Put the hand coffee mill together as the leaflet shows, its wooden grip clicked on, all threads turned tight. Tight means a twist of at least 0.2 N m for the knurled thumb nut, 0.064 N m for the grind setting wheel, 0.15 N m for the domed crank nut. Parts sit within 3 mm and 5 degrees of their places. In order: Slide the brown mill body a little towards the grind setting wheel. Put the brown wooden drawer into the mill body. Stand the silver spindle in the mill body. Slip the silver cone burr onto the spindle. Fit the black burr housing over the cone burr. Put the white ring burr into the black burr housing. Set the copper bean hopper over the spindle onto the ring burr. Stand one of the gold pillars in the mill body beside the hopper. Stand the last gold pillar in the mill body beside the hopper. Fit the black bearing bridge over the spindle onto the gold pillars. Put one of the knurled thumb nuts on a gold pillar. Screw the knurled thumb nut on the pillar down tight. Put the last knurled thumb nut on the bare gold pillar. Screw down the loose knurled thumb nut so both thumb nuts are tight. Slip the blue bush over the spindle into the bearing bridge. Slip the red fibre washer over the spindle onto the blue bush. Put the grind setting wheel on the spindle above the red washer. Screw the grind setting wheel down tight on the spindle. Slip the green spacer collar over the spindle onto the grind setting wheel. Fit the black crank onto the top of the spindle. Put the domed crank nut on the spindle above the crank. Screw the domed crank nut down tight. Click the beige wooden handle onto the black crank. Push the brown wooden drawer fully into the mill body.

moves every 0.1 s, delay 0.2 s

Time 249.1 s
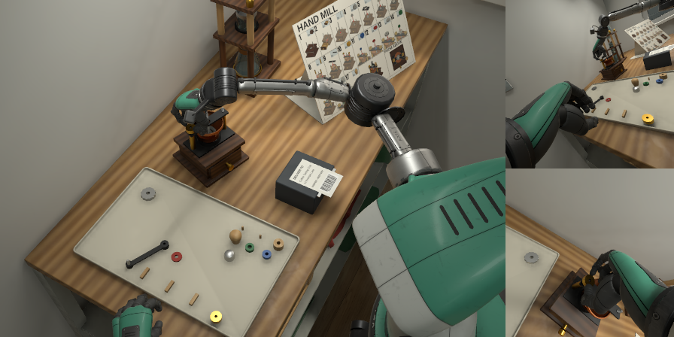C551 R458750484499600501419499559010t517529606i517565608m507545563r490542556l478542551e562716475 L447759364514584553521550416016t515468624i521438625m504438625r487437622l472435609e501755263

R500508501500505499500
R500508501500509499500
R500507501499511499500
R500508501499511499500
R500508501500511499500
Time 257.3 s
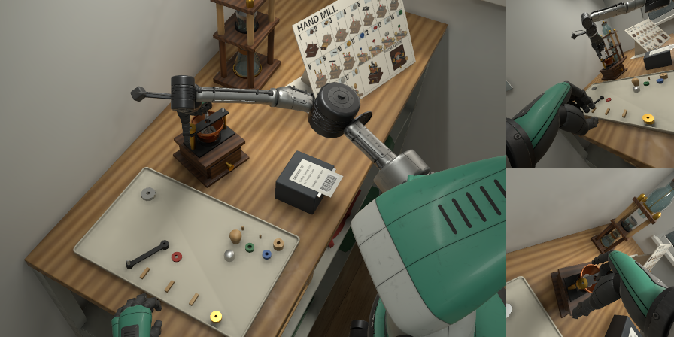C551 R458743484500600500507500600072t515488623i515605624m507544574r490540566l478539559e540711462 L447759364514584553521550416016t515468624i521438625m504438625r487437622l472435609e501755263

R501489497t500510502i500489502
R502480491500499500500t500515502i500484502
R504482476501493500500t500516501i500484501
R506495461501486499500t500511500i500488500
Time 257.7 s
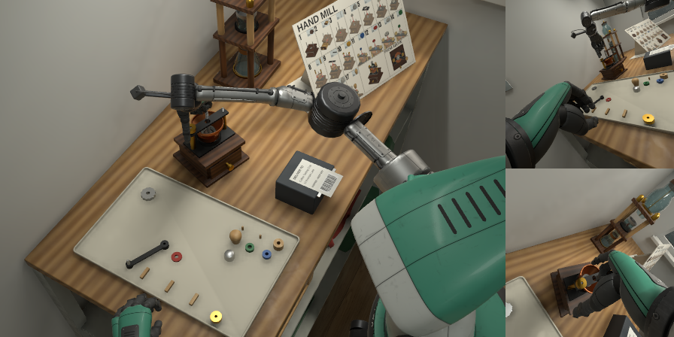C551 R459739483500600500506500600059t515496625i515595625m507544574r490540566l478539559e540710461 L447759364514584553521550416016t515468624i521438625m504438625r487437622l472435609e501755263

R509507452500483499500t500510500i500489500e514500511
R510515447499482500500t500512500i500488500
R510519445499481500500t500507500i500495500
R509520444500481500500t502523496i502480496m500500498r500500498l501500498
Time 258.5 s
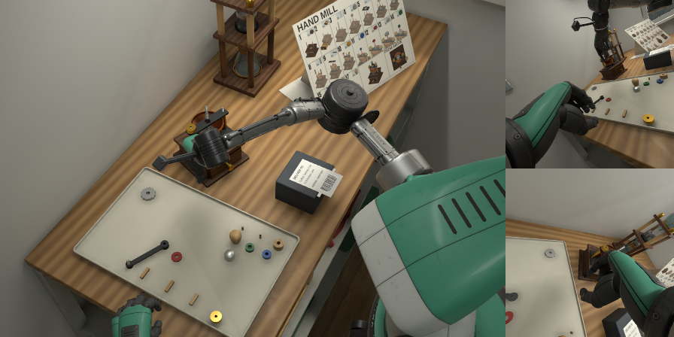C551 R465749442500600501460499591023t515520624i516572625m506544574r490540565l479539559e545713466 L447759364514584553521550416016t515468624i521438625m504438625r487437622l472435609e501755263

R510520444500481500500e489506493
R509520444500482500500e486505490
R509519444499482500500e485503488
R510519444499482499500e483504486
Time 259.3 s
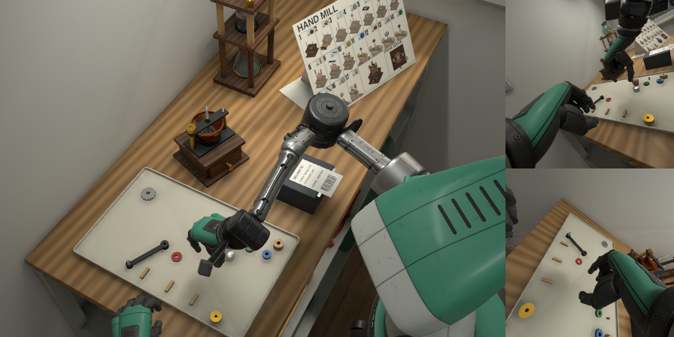C551 R472764396499600501419499558026t515519624i515575625m506544574r490540566l479539560e533716456 L447759364514584553521550416016t515468624i521438625m504438625r487437622l472435609e501755263

R508515457499485500500
R505512469500488500500
R503509482500493500500
R502507490
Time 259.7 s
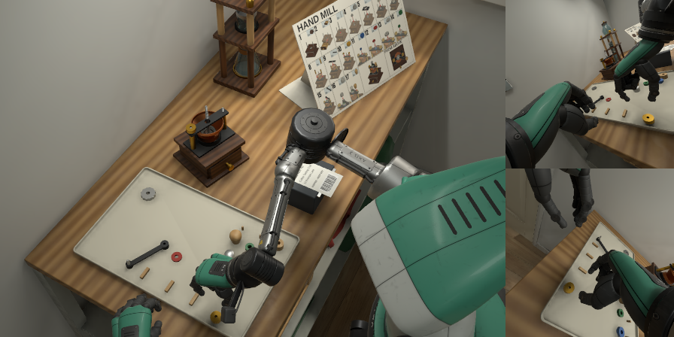C551 R476772377500600501408499538026t515519624i515575625m506544574r490540566l479539560e526719448 L447759364514584553521550416016t515468624i521438625m504438625r487437622l472435609e501755263

R501503496
R500501499
hold
hold
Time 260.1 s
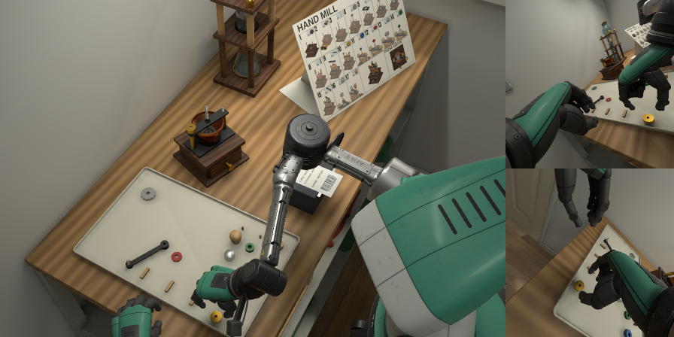C551 R476773376500600501407499538026t515519624i515575625m506544574r490540566l479539560e525720447 L447759364514584553521550416016t515468624i521438625m504438625r487437622l472435609e501755263

R500507501
R500515502499500500500e501503502
R500522502e500507501
R500522501
R500517500
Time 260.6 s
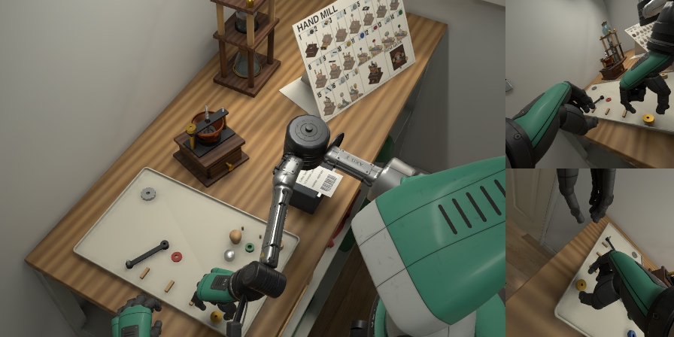C551 R476778376500600500407500538026t515519624i515575625m506544574r490540566l479539560e525721447 L447759364514584553521550416016t515468624i521438625m504438625r487437622l472435609e501755263

R500508500
hold
hold
hold
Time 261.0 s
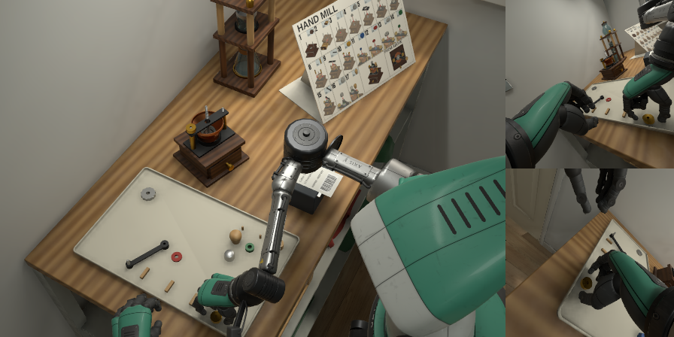C551 R476783376500600500407500538026t515519624i515575625m506544574r490540566l479539560e525724447 L447759364514584553521550416016t515468624i521438625m504438625r487437622l472435609e501755263

Rt500505500i500496500
hold
Rt500505500
Rt500504500i500497500
Rt500504500i500497500
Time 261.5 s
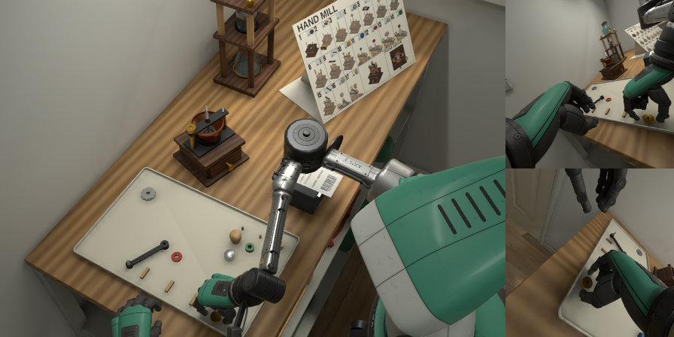C551 R476783376500600500407500538020t515523624i515572625m506544574r490540566l479539560e525724447 L447759364514584553521550416016t515468624i521438625m504438625r487437622l472435609e501755263

Ri500497500
Rt500504500i500497500
Rt500504500i500497500
Rt500504500i500497500
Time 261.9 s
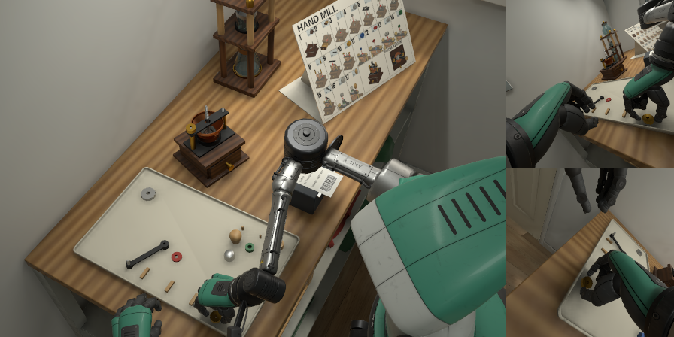C551 R476783376500600500407500538014t515527624i516569625m506544574r490540566l479539560e525724447 L447759364514584553521550416016t515468624i521438625m504438625r487437622l472435609e501755263

Rt500499500i500497500
R500500500t500501500i500499500
Rt500506498i500496499m500500499r500500499l500500499
Rt501511497i501492498m500500497r500500497l501500497
Rt500506498i500496499
Rt500505499i500495499m500500497r500500497l501500497
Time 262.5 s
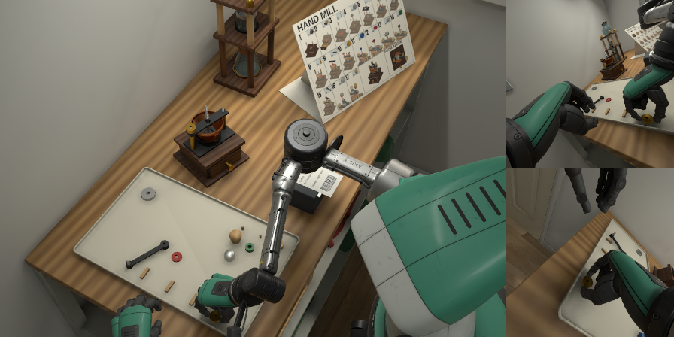C551 R476783376500600500407500538010t515530624i515567625m506544573r490540565l479539559e525724447 L447759364514584553521550416016t515468624i521438625m504438625r487437622l472435609e501755263

Rt500505499m500500497r500500497l500500497
Ri501494499m500500497r500500497
Rt501507499m500500497r500500497l500501498
Rm500500497r500501498l500501498
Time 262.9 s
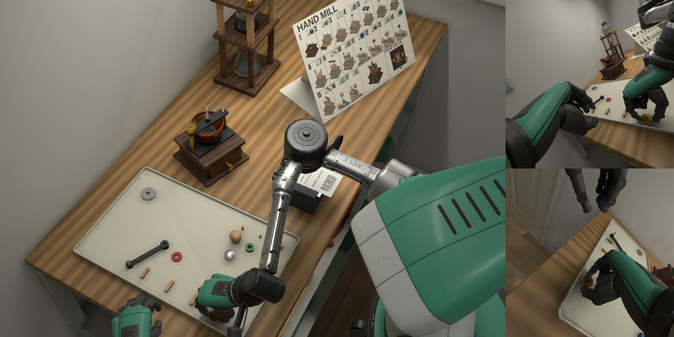C551 R476783376500600500407500538011t515530624i515567625m507544569r490540561l479539555e525724447 L447759364514584553521550416016t515468624i521438625m504438625r487437622l472435609e501755263

R500494500t501508498i501493498m500500497r500501498
R500483501m500500497l500501498
R500471510500499500500m500501498r499501498
R501464525500498500500m500501498l500501499
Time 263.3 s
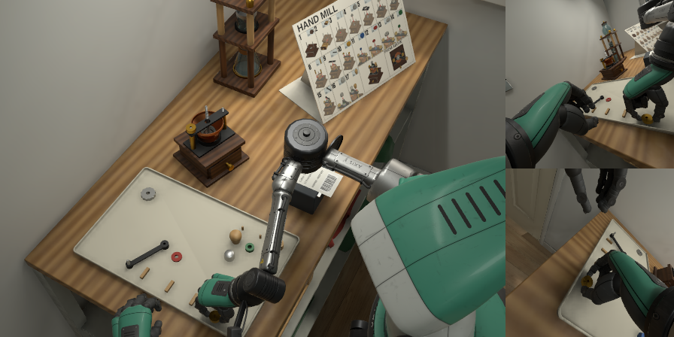C551 R476780376500600500407500538010t515530624i516567625m507544565r491541558l479540553e525723447 L447759364514584553521550416016t515468624i521438625m504438625r487437622l472435609e501755263

R501465541500496500500t501508498i501492498l500501499e529486533
R500472551500495500500t501509498i501491498r500501499e538489539
R500477556500495500500t501510497i501490497e543495539
R500479557501495500500t501511497r500501499e545499536
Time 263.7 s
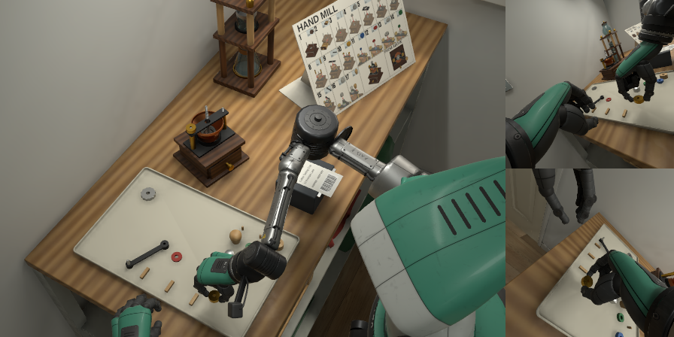C551 R476767390499600500406499533010t515530624i516566625m507545563r490542557l478542551e536718460 L447759364514584553521550416016t515468624i521438625m504438625r487437622l472435609e501755263

R500480556501495499500r500501499e545500531
R499479556500495500500i501490498e545502526
R500479556500495500500e543503521
R501479557501494500500e541503517
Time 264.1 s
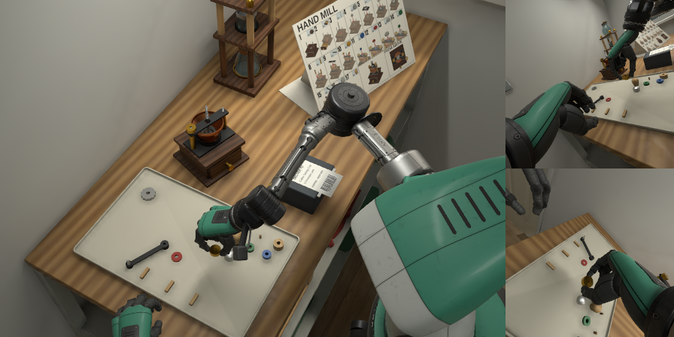C551 R476760411500600500404500527010t515530624i515566625m507545563r490543556l478542551e555718473 L447759364514584553521550416016t515468624i521438625m504438625r487437622l472435609e501755263

R500478557501494500500e536502512
R500479556500495500500e532502509
R500479556500495500500
R500479556500495500500
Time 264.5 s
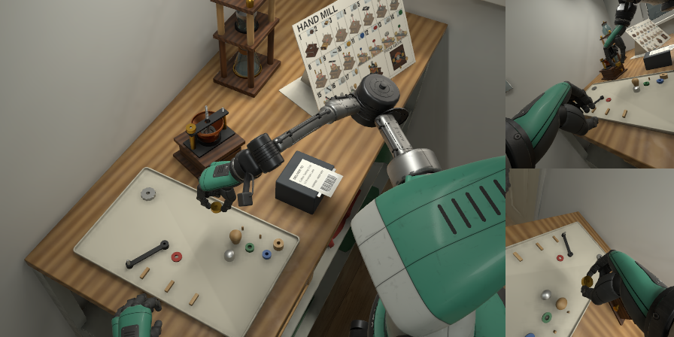C551 R476751434499600500402500519010t515530624i515566625m507545563r490543556l478542551e570719478 L447759364514584553521550416016t515468624i521438625m504438625r487437622l472435609e501755263

R500480556501495500500
R500480556501495500500
R501479555500494500500
R501479555500494500500
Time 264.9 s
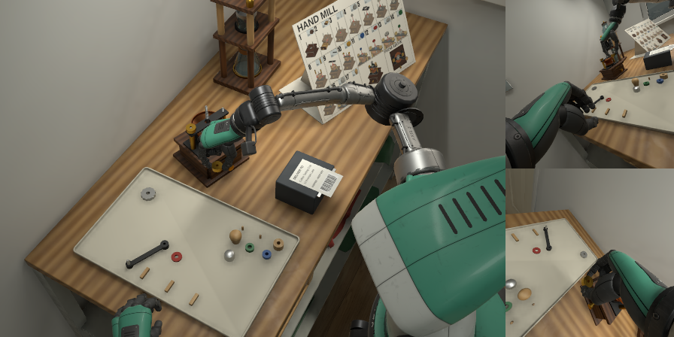C551 R476742460499600500401499511010t515530624i515566625m507545563r490543556l478542551e578720479 L447759364514584553521550416016t515468624i521438625m504438625r487437622l472435609e501755263

R500479556500495500500
R500480556501495500500
R500481555501494500500e489492498
R500485555501494500500e485491497
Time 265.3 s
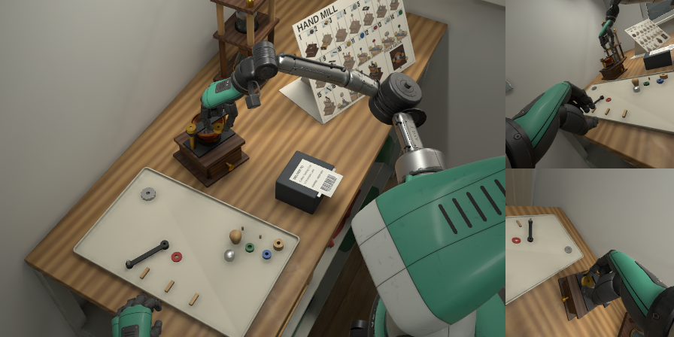C551 R477733483499600499400499504010t515530624i515566625m507545563r490543556l478542551e577719479 L447759364514584553521550416016t515468624i521438625m504438625r487437622l472435609e501755263

R500497545500496500500e488495498
R501518528500498500500e497504500
R500528513e506507503
R500527504
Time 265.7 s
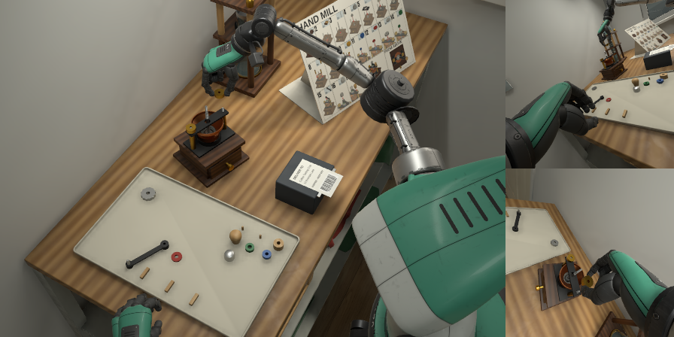C551 R477733501499600499400499497010t515530624i515566625m507545563r490543556l478542551e573718478 L447759364514584553521550416016t515468624i521438625m504438625r487437622l472435609e501755263

R501521500
R501513499
R500507500
hold
